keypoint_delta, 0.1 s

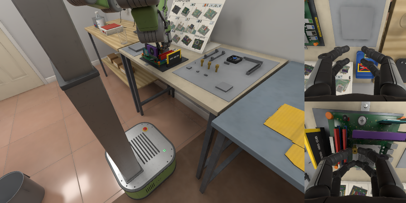R 29 319 836, 0 100 0, -62 0 78, 10, tips 18 -13 145, 18 12 145, -18 7 144, -18 -4 144. L -90 241 1114, 0 100 0, -56 0 83, 28, tips 18 22 146, 18 -22 147, -18 -23 147, -18 22 146. Base. Camera 1193, -9 66 74, 99 13 0

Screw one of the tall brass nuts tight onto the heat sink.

R504500492485500503515500496t500509496i500485494m500487494r500513494 L500500500502499495497499503i500501500m500500500r500500500 B500500500
